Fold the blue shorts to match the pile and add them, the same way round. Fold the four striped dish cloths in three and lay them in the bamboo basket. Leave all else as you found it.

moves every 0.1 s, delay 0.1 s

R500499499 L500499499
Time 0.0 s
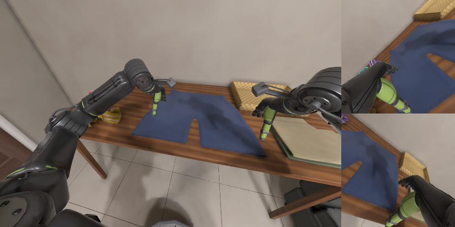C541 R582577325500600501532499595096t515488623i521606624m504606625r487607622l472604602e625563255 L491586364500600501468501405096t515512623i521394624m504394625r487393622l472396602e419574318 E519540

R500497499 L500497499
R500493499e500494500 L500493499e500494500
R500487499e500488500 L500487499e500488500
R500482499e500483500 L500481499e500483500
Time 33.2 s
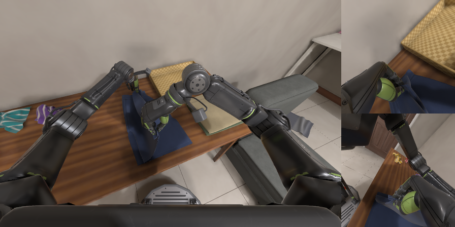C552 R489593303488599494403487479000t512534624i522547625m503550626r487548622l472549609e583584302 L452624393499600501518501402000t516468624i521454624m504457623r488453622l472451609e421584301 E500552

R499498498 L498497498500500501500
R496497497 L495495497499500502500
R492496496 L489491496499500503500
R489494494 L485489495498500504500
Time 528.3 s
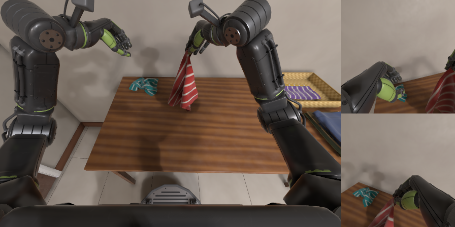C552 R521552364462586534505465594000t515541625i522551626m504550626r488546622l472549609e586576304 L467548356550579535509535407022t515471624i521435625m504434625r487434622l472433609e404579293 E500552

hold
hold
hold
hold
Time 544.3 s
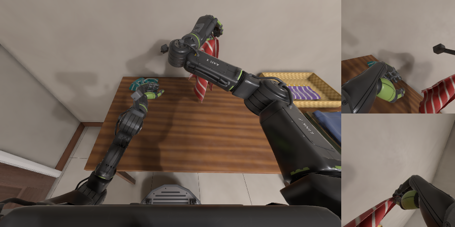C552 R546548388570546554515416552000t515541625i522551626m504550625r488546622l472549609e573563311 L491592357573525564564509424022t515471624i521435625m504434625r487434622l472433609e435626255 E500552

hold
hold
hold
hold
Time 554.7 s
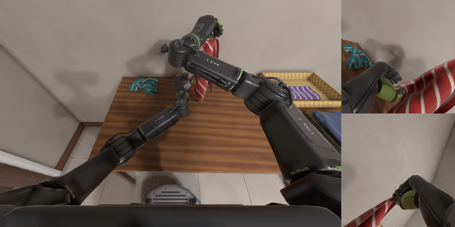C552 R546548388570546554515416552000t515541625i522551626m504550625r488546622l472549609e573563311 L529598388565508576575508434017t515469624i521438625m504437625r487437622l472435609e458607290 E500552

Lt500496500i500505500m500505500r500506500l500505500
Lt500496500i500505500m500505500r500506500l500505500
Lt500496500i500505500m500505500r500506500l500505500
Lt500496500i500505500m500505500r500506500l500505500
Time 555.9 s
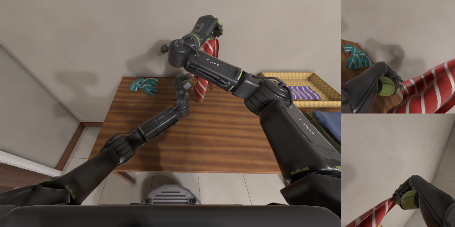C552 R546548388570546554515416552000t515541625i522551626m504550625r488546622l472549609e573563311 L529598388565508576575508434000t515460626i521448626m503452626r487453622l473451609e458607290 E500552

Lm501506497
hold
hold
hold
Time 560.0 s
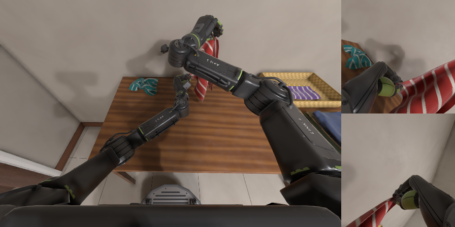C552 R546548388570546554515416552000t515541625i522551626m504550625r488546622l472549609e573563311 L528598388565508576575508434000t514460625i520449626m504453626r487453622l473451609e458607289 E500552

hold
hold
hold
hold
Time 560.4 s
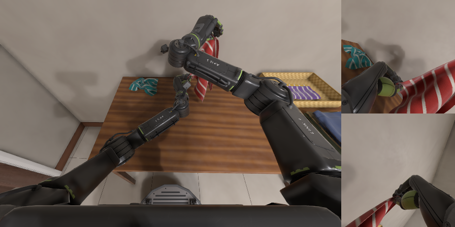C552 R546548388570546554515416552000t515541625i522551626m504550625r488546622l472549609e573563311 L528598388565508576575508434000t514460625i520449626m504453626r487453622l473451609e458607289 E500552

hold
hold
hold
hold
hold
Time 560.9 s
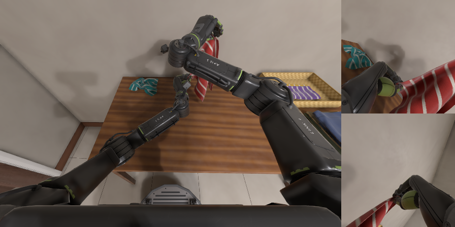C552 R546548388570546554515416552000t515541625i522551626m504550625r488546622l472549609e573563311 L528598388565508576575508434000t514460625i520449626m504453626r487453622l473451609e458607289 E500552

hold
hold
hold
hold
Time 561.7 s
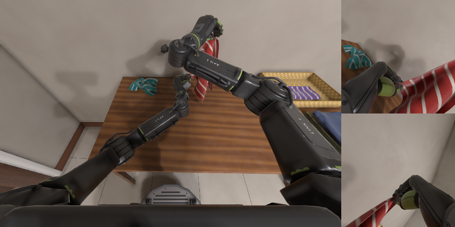C552 R546548388570546554515416552000t515541625i522551626m504550625r488546622l472549609e573563311 L528598388565508576575508434000t514460625i520449626m504453626r487453622l473451609e458607289 E500552

R500500499499497502500 L495498500499503502500
R501502499497495504500 L490497500499504503500
R502503500497493505500e513500497 L487494500499506505500
R502504501496491506500 L485494500499507506500
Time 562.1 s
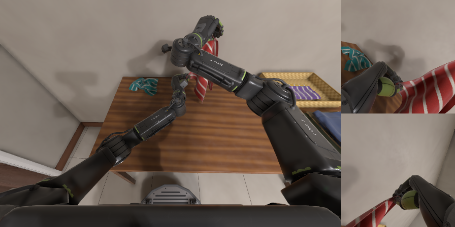C552 R546549389565551557515418555000t515541625i522551626m504550625r488546622l472549609e575564311 L526598389568511572572510431000t514460625i520449626m504453626r487453622l473451609e454607290 E500552

R502504501496491507500 L485493501499508506500
R502504501496491507500 L484493501499508506500
R502503501496490507500 L484491502499507506500
R501503501496490507500 L484491502500506507500e474485509
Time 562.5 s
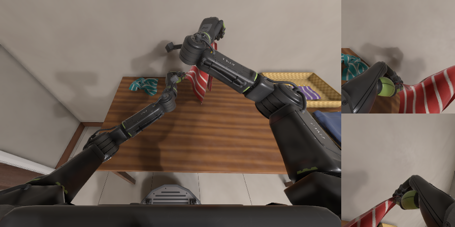C552 R546552390551560562515423562000t515541625i522551626m504550626r488546622l472549609e582565309 L519596389574519564562515423000t514460625i520449626m504453626r487453622l473451609e443605292 E500552

R502503501496491507500 L484491502500505509500
R502503501496491507500 L484489502500505510500
R501502501496491507500 L484487502500504511500
R502502501496491507500 L484485502500503511500
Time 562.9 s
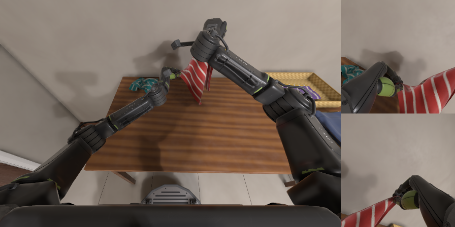C552 R547554391535568564513429569000t515541625i522551626m504550626r488546622l472549609e588567306 L513592390576529558554523419000t514460625i520449626m504453626r487453622l473451609e432598296 E500552

R501502501496490507500 L485485502500503511500
R502502501496490507500 L486485502500503512500
R501502501496491507500 L487485502500503512500
R502502501497493506500 L489485502500502512500e486474508
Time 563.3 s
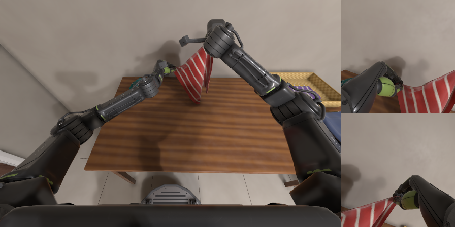C552 R547556392519575563510434575000t515541625i522551626m504550626r488546622l472549609e593568304 L506587392572542556546531417000t514460625i520449626m504452626r487453622l473451609e424589299 E500552

R501502501497494505500 L490486502500502512500e489474508
R501502501498494504500 L491486502500502512500e491475507
R500501501498494504500 L492485501501502512500e493476506
R501501501498494504500 L492485501501502512500
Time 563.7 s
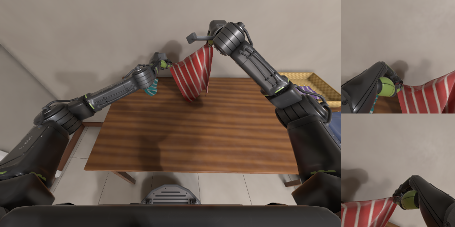C552 R547557393508579561507438578000t515541625i522551626m504550626r488546622l472549609e596569302 L502582393565554554537539416000t514459625i520448626m504452626r487453622l473451609e418578302 E500552

R501501501498495504500 L492485501500501512500
R500501500497495504500 L494486501500501512500
R500500500497495504500 L495485501500502512500
R501500501498495504500 L495486502500502513500
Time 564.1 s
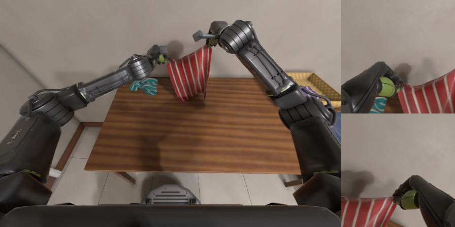C552 R547558393498581558505442581000t515541625i522551626m504550626r488546622l472549609e598569300 L499577394555565553528545415000t514459625i520448626m504452626r487453622l473451609e416569304 E500552

R501501501499495504500 L496485502500501513500
R500500501499496503500 L498485501500501512500
R500500501499497502500 L498486501501501512500
R500500500499498502500 L498486501501501512500e503478503
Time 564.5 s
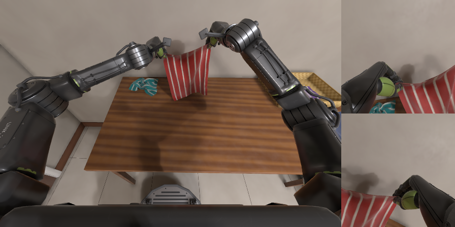C552 R547559394490582556502444583000t515541625i522551626m504550626r488546622l472549609e600570299 L497571395543574552517550415000t514459625i520448626m504452626r487453622l473451609e417560306 E500552

R500501500499498502500 L498485501500501512500
R499501501499498501500 L498484501500501512500
R500500501499498501500 L499485501501501512500
R499500501499498502500 L499487501501501512500
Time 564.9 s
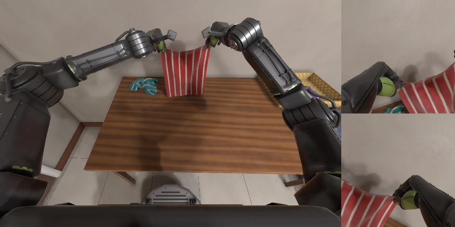C552 R547560395487583554501445584000t515541625i522551626m504550626r488546622l472549609e600570299 L496565396530580552507552415000t514459625i520448626m504452626r487453622l473451609e418550307 E500552

R500500500500498502500 L499487501501501511500
R499500500500498501500 L500489500500501508500
Re501497500 L500493499500501505500
L500497499
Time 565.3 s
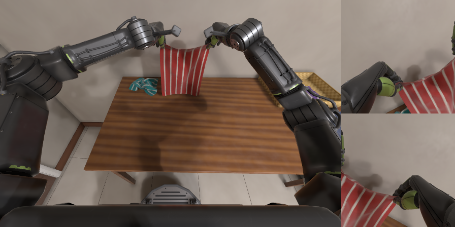C552 R547560396484583553499446584000t515541625i522551626m504550626r488546622l472549609e600570299 L495561396519583552498553415000t514459625i520448626m504452626r487453622l473451609e421545308 E500552

L499498499500500501500
hold
hold
hold
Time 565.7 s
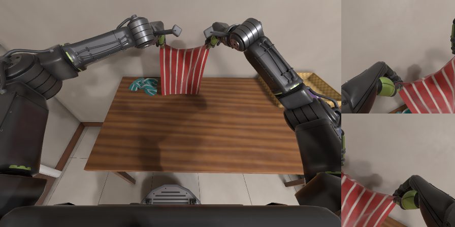C552 R546561396483583553499446584000t515541625i522551626m504550626r488546622l472549609e601569299 L495561397518584552497553415000t514459625i520448626m504452626r487453622l473451609e422544308 E500552

hold
hold
hold
hold
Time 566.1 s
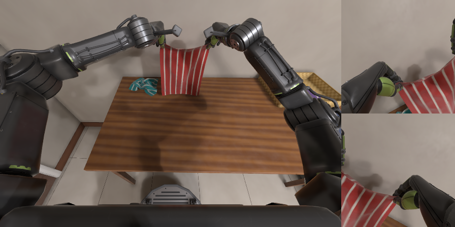C552 R546561396484583553499446584000t515541625i522551626m504550626r488546622l472549609e601569299 L495561396518584552497553415000t514459625i520448626m504452626r487453622l473451609e422544308 E500552

hold
R499498498
hold
hold
R499499499
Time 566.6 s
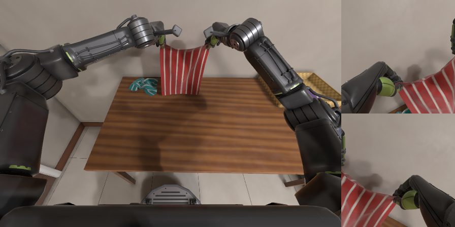C552 R546560396484583553499446584000t515541625i522551626m504550626r488546622l472549609e601569299 L495561396518584552497553415000t514459625i520448626m504452626r487453622l473451609e422544308 E500552

hold
hold
hold
hold
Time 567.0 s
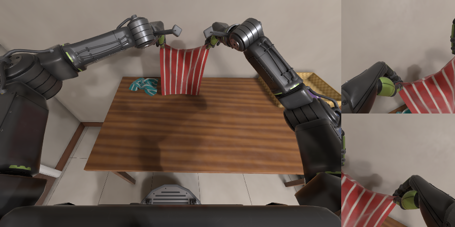C552 R546560396484583553499446584000t515541625i522551626m504550626r488546622l472549609e601569299 L495561396518584552497553415000t514459625i520448626m504452626r487453622l473451609e422544308 E500552

hold
hold
hold
hold
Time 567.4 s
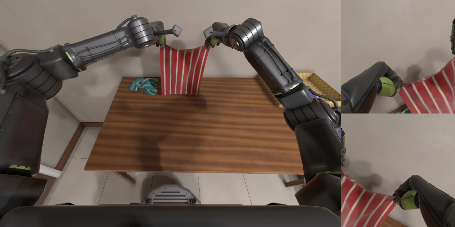C552 R546561396484583553499446584000t515541625i522551626m504550626r488546622l472549609e601569299 L495561396518584552497553415000t514459625i520448626m504452626r487453622l473451609e422544308 E500552

hold
R500502497 L499502498
R501507495 L499507496501500500500
R502513492499500500500 L498513491
R502517488 L498516487
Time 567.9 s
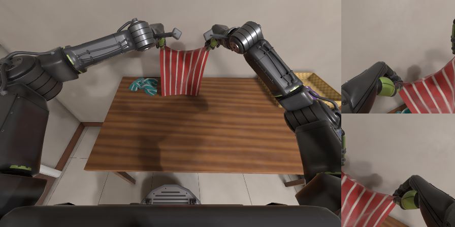C552 R547563395484583553499446584000t515541625i522551626m504550626r488546622l472549609e602570298 L495563396518583553497554416000t514459625i520448626m504452626r487453622l473451609e421545308 E500552

R500516481 L498515481
R500514475 L499513476e488505495
R499512473 L498513473500500499500
R499512474 L499513474
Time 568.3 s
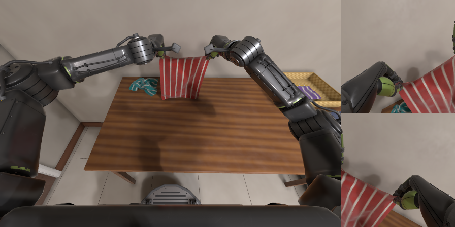C552 R547570386484583553499446584000t515541625i522551626m504550626r488546622l472549609e606575293 L495570387518583553497554416000t514459625i520448626m504452626r487453622l473451609e417548307 E500552

R499514476 L499515476
R499516477 L499516477
R500517477 L499518477
R499517477e510507485 L500518477
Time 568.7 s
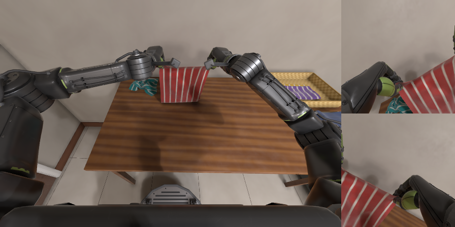C552 R547577376483583553499446584000t515541625i522551626m504550626r488546622l472549609e611580287 L495577377519583553498554416000t514459625i520448626m504452626r487453622l473451609e413553305 E500552

R499517478e510506486 L499517478
R499518478500500500500e508507486 L499518478e496508497
R499519478 L499519478
R499518478 L500518479
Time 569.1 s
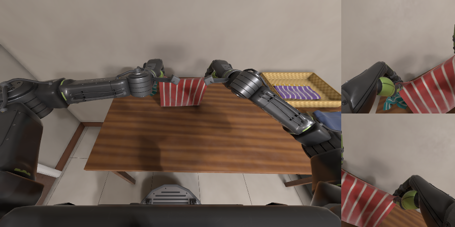C552 R547585367483583553500446584000t515541625i522551626m504550626r488546622l472549609e615583280 L495585368519583553498554416000t514459625i520448626m504452626r487453622l473451609e410557303 E500552

R499518479500500500500 L499519480501500500500
R500518480 L499519480
R499519479501500500500 L499520479
R499519479 L499520479e499511497
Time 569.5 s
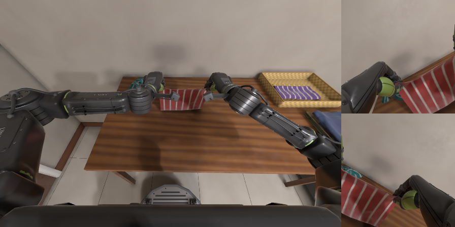C552 R547593359483583553500446584000t515541625i522551626m504550626r488546622l472549609e618587273 L494593360519582554498555417000t514459625i520448626m504452626r487453622l473451609e409563302 E500552

R499520479 L500520480e500512497
R499519480 L500519480e501513497
R499520480 L499519480e501514496
R499519479 L499520480501500500500e501514496
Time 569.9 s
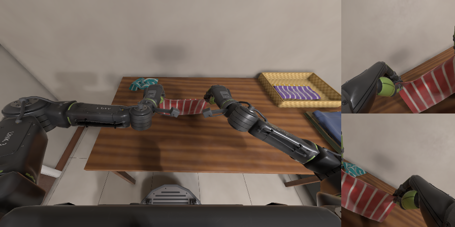C552 R547602350483583554500445584000t515541625i522551626m504550626r488546622l472549609e620590266 L494602351519582554498555417000t514459625i520448626m504452626r487453622l473451609e408569300 E500552

R499519479501500500500 L499520480
R499519480 L500520479
R499520480 L499519480
R499520480 L499520480
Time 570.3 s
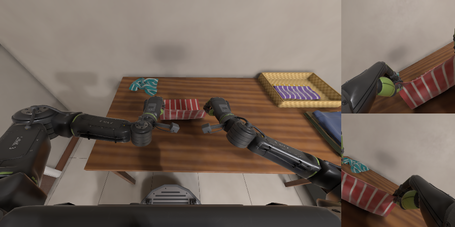C552 R546611342483582555500445583000t515541625i522551626m504550626r488546622l472549609e622593258 L494611343519582554498556417000t514459625i520448626m504452626r487453622l473451609e408575298 E500552

R499520480 L499520480501499500500e503514496
R499519480e502503485 L500520480
R500519480501500500500e502503485 L500520480
R500520480e501504484 L499520480
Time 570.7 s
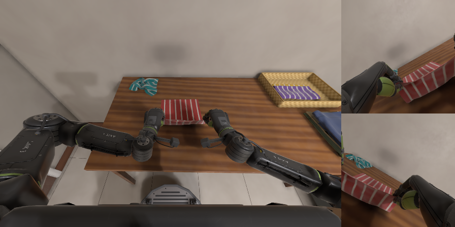C552 R546620334483582555500444583000t515541625i522551626m504550626r488546622l472549609e622595251 L494620335518581555498556417000t514459625i520448626m504452626r487453622l473451609e409582296 E500552

R499520479e500504484 L499520480
R499519480e499504485 L499520481
R499520480e499504485 L499521481
R499521481e499504485 L499520481
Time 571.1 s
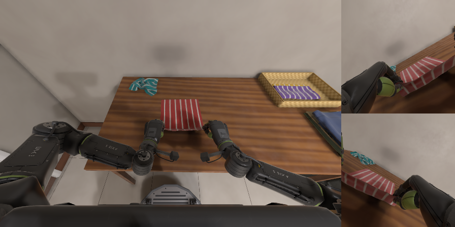C552 R546629326483582555500444583000t515541625i522551626m504550626r488546622l472549609e623596244 L494629327518581555498556417000t514459625i520448626m504452626r487453622l473451609e411588293 E500552

R499520482e498503486 L499520482
R499518483e498503488 L499519483
R499513487e499502491 L500513487
R500509491e499502494 L500508492
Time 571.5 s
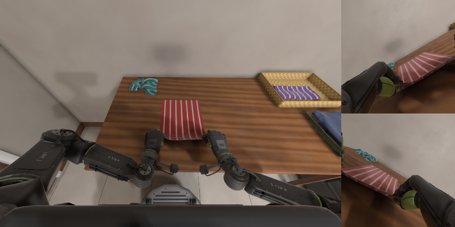C552 R546637318483582555500444583000t515541625i522551626m504550626r488546622l472549609e622598238 L494638320518581555498556417000t514459625i520448626m504452626r487453622l473451609e412595290 E500552

Re499501497 L499504496
hold
R499499500
hold
L500499500
